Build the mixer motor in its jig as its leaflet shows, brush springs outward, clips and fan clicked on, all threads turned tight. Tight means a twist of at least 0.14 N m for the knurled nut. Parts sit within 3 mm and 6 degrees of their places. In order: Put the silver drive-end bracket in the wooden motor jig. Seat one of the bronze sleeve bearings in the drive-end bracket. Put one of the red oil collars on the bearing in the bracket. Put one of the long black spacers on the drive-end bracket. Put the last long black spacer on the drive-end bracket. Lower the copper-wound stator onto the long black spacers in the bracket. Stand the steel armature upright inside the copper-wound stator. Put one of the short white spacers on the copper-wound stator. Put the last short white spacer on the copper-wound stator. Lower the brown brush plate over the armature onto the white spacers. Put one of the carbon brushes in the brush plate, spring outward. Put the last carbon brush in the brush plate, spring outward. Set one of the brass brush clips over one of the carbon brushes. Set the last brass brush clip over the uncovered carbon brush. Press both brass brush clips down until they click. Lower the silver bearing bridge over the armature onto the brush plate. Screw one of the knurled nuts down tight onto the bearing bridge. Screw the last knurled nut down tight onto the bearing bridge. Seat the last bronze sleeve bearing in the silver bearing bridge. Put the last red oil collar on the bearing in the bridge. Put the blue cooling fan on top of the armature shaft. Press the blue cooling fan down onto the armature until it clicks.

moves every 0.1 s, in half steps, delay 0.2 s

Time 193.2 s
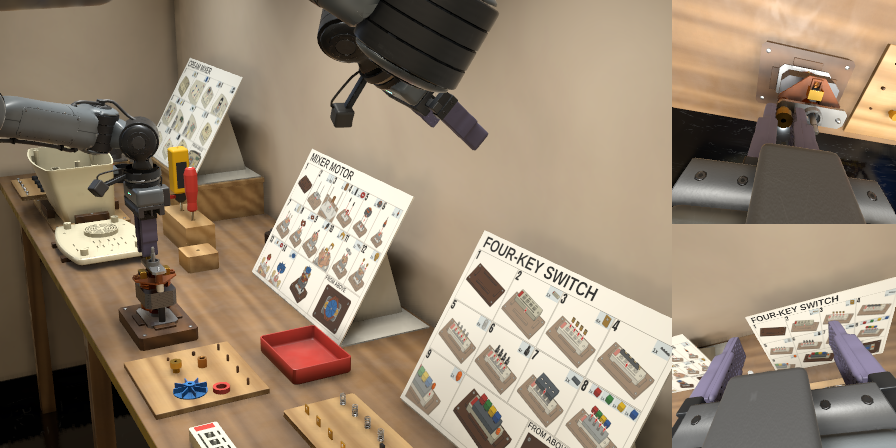C518 R538560546566565537541509409094e516516444 L410642654500600500528500404019e357560594

L502500500500604500500
L502500500500604500500
L502500498500604500500
L502500498500602500500
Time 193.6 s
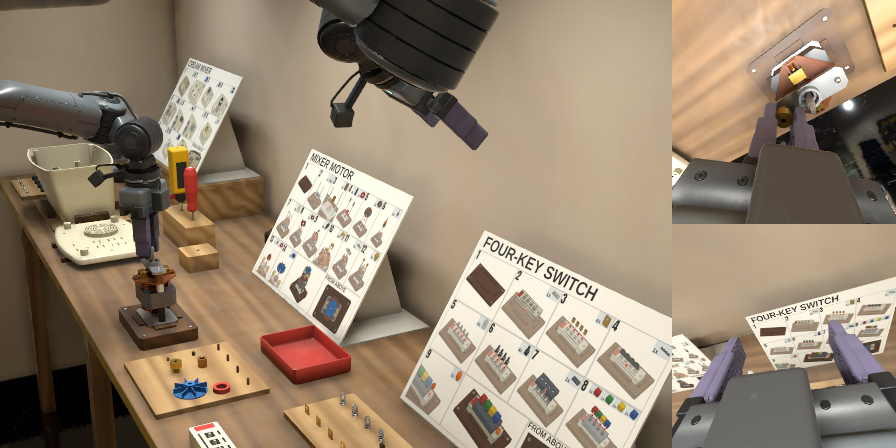C518 R538560546566565537541509409094e516516444 L410642655500600500450500414019e351555607

L502500498500602500500e486474543
L502500498500604500500
L502500498500604500500
L500500498500604500500
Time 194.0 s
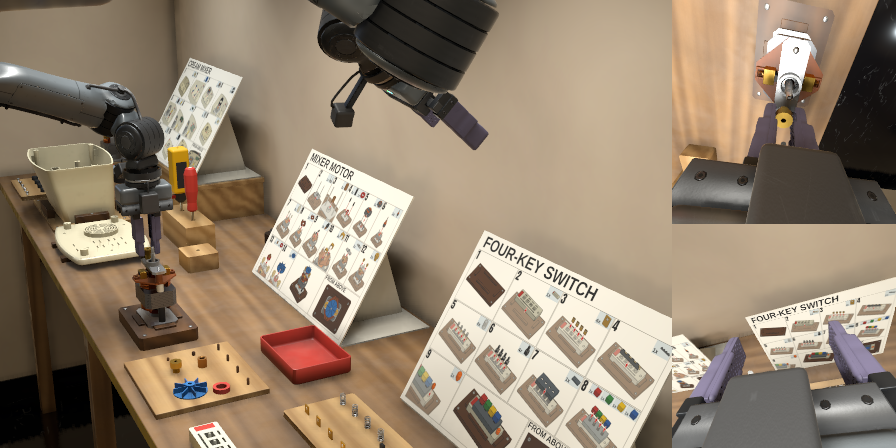C518 R538560546566565537541509409094e516516444 L410642655500600500401500485019e348549618

L500500498500604500500e498474532
L500500498500604500500
L500500498500604500500
L500500498498604500500
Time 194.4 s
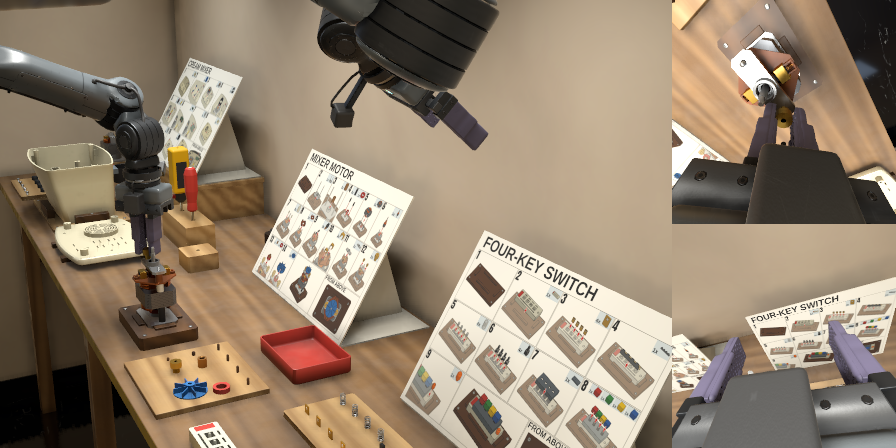C518 R538560546566565536541509409094e516515444 L410642655500600500415500552019e347542626

L500500498498604500500e505480526
L500500498500604500500
L500500498500606500500
L500500498500602500510
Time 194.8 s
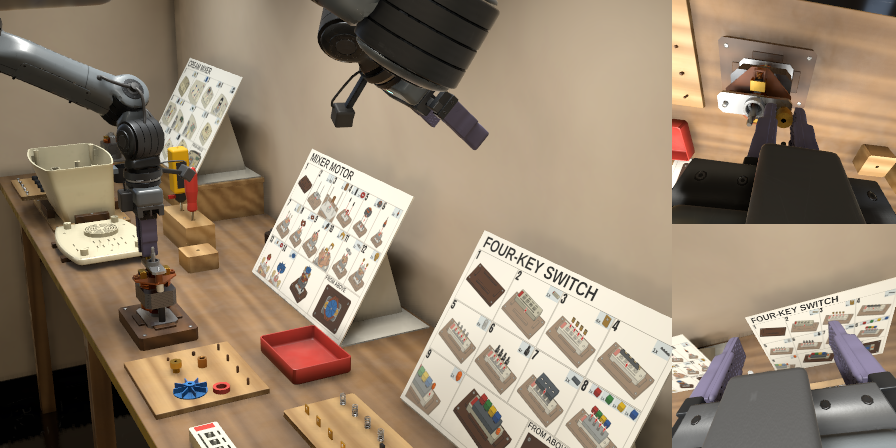C518 R538560546566565536541509409094e516516444 L410642655500600500478500598019e348537632

L500500498500590500507
L500500500500574502500
L500500500500544502500
L500500500500514500500
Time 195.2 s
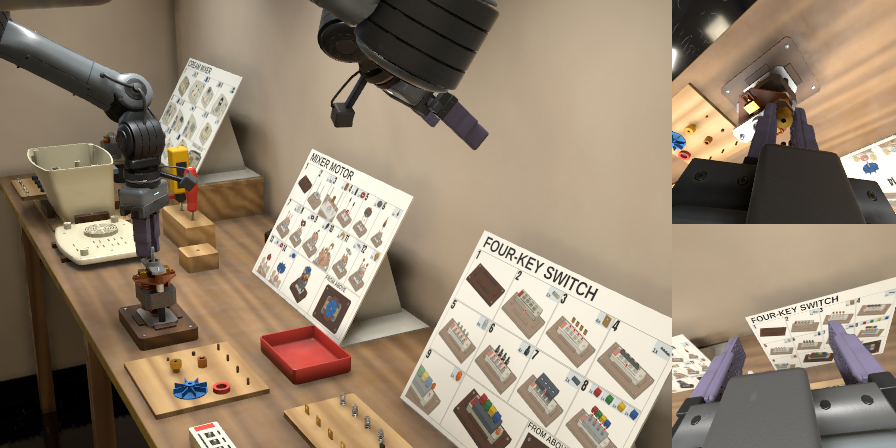C518 R538560546566565537541509409094e516516444 L410642655499600500545500589019e350533637

hold
hold
L500500500
hold
hold
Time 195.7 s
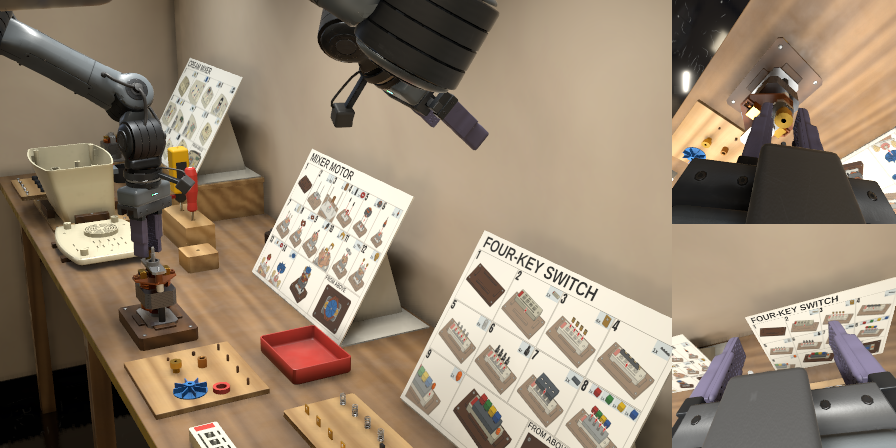C518 R538560546566565536541509409094e516516444 L410642654499600500551500586026e350533637

hold
L500500500500468500500e496510490
L500500500500436500500
L500500498500414500500
L500500500500402500500
L500500500500398500500
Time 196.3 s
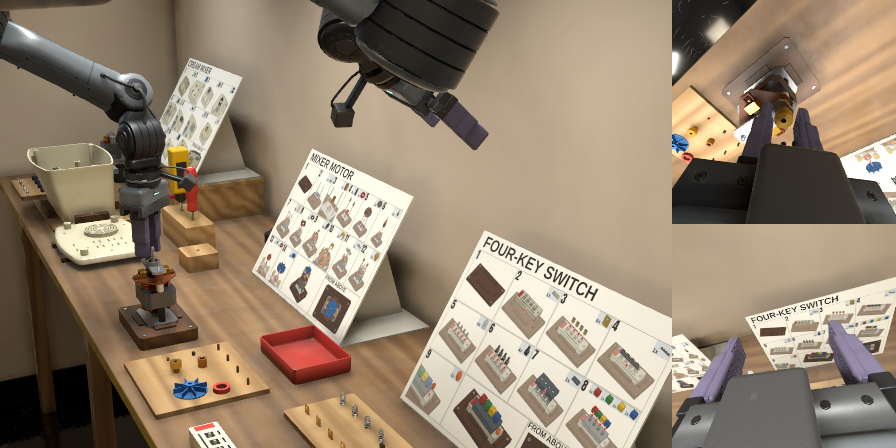C518 R538560546566565536541509409094e516516444 L410642654499600500521501598026e349535634

L500500500500396500500e495526472
L500500500500396500500
L500502500500396500500
L500500502500396500500
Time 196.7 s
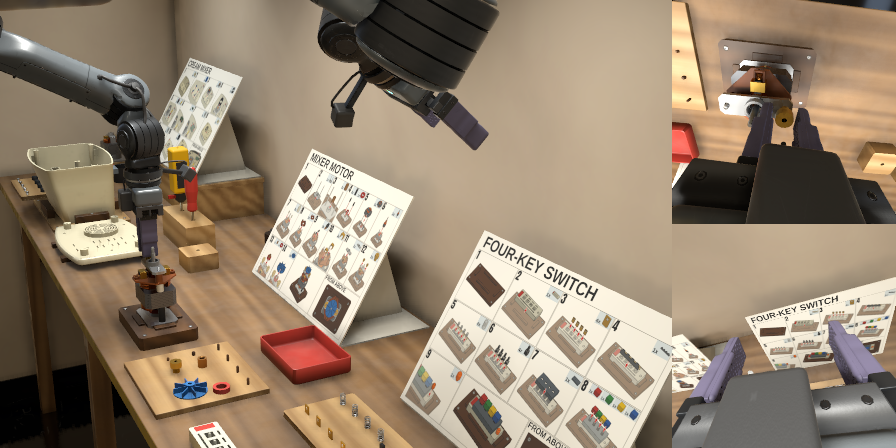C518 R538560546566565536541509409094e516516444 L410642654500600499445501584026e348540629

L500500500500396500500e500528464
L500500498500394500500
L500500498500396500500
L500500502500396502500
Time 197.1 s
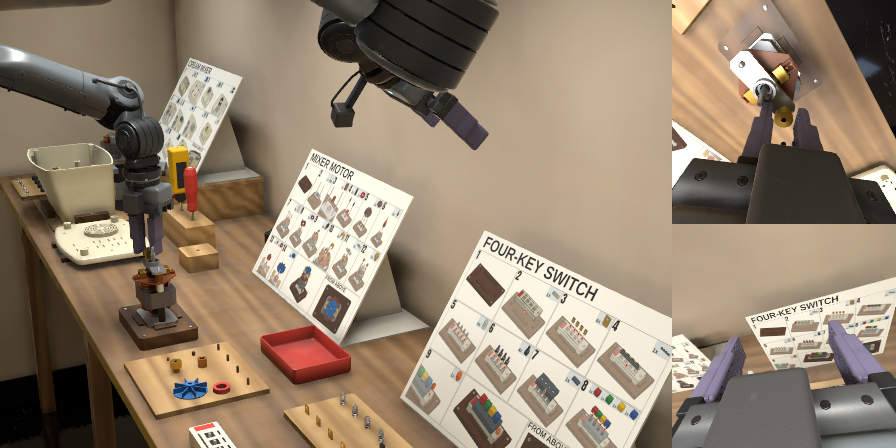C518 R538560546566565536541509409094e516516444 L410642654501600499400501508026e347546621

L500500502500396502500e512530455
L502500500500396500500
L500502498500396500500
L500500500502396500500
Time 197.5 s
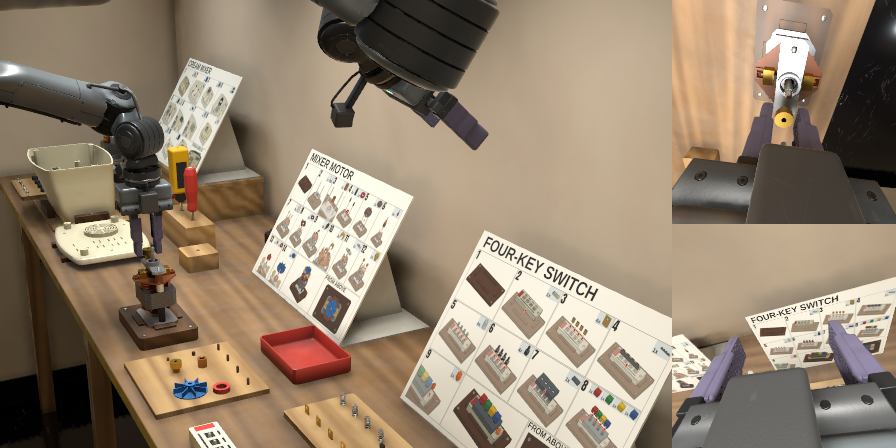C518 R538560546566565536541509409094e516515444 L410642655501600499419500442026e350552612

L502500500502396500500
L500502500500396500500e527528441
L500500502500398500500
L500500500500398500500
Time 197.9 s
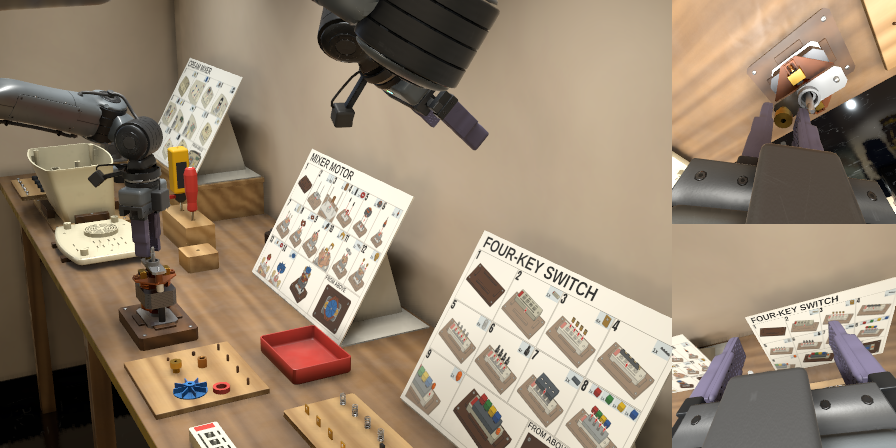C518 R538560546566565536541509409094e516516444 L410642654501600501486501401026e354558600

L500500500500396502500
L500500500500396502500
L500500500502398500500
L500500500502398500500
